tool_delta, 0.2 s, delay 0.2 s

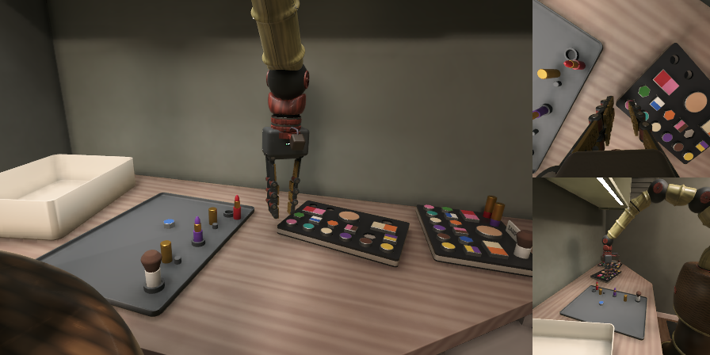R 44 284 666, 0 100 0, 96 0 27, 29. Base. Camera 350, 1 31 95, 100 -2 0

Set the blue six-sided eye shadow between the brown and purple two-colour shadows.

R532399476500500496507 B500500500
